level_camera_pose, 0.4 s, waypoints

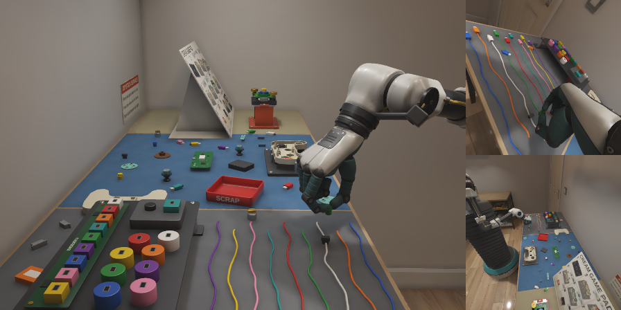R 154 315 664, 1 100 0, -88 0 -48, 1, tips 18 34 106, 18 57 108, 7 43 69, -10 41 62, -21 40 56. Base. Camera 372, 0 31 95, 100 0 0
R539579416501600500412500452001t500500500i500500500m500500500r500500500l500500500 B500500500

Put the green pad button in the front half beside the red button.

R537579438501600500400501505000t500501499i501498499m500500501
